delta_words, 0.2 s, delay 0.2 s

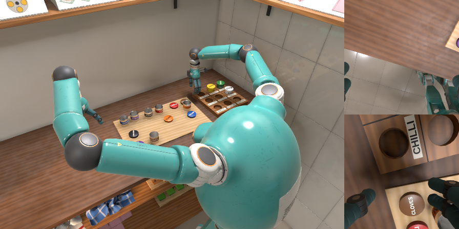R 124 848 1274, 0 100 0, 33 0 -94, 67, tips 0 -42 145, 12 41 147, -12 41 147. L -341 626 662, 0 100 0, 68 0 73, 126, tips 0 75 145, 12 -74 147, -12 -74 147. Base. Camera 938, -1 64 77, 100 1 0

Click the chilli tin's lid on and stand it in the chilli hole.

R left 77 down 1 near 47 ccw 2 open 1t500500500i500501500m500500500 L right 0 tipaway 0 B500500500
